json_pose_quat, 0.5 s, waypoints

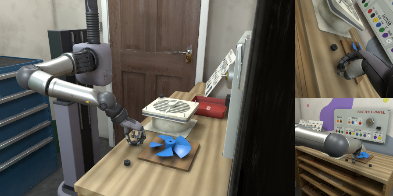R 443 -318 14, 0 0 -100, 86 51 0, 15, tips 13 25 104, 20 52 105, 5 54 105, -8 36 47. Base. Camera 803 -1007 463, -38 86 -33, 91 41 0
{"arm": {"position": [0.443, -0.318, 0.014], "rotation": [0.001, 0.494, 0.870, 0.001], "gripper": 0.015, "thumb": [0.013, 0.025, 0.104], "index": [0.020, 0.052, 0.105], "middle": [0.005, 0.054, 0.105], "ring": [-0.008, 0.036, 0.047]}, "base": [0.000, 0.000, 0.000]}

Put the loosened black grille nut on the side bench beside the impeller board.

{"arm": {"position": [0.443, -0.317, 0.020], "rotation": [0.000, 0.497, 0.867, 0.001], "gripper": 0.019, "thumb": [0.012, 0.022, 0.104], "index": [0.020, 0.054, 0.105], "middle": [0.005, 0.056, 0.105]}}
